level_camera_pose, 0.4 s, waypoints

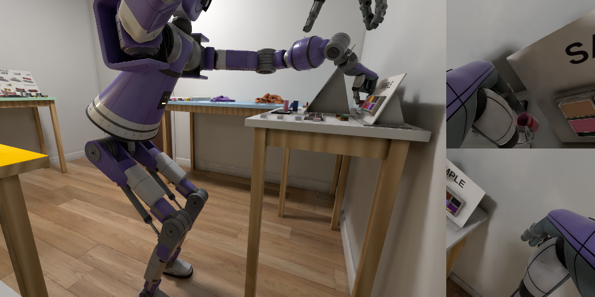R 232 -140 471, 0 100 0, 97 0 -26, 96, tips 15 -12 123, 21 106 124, 4 106 125, -13 107 122. L 522 14 794, 15 98 11, -99 15 -5, 8, tips 15 -30 124, 16 -61 125, 7 -44 65, -10 -41 57. Base. Camera 929, 1 26 97, 100 -2 0
R558465368500600500597500474096t500500500i500500500m500500500r500500500 L630503448515598511401515495008t500500500i500500500m500500500r500500500 B500500500

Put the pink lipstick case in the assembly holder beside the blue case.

L615501446516598509401517497000t501488497i502511496m500500498r500500499
